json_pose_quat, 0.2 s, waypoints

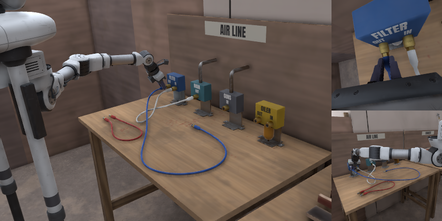R 1025 48 114, 53 -2 -85, -32 -93 -18, 15. Camera -366 -1060 680, 73 58 -37, 60 -80 -8
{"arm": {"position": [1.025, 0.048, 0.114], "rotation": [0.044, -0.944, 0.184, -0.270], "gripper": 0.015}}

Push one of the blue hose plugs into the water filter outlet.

{"arm": {"position": [1.036, 0.042, 0.113], "rotation": [0.043, -0.943, 0.187, -0.273], "gripper": 0.000}}
